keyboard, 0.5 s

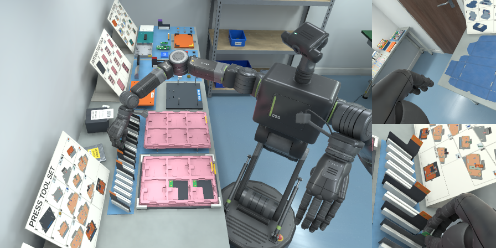R -265 1011 950, 0 100 0, -51 0 -86, 0, tips 15 41 124, 24 52 125, 6 52 125, -10 40 63, -21 39 57. L 316 608 395, 0 100 0, 53 0 85, 96, tips 15 12 123, 21 -106 124, 4 -106 125, -13 -107 122, -28 -104 102. Base. Camera 1095, 3 67 74, 100 -4 0

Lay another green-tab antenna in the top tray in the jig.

R> d21 r44 s14 i1 e1 l1 index 0 -1 0 ring 0 0 -4 little 0 0 -4
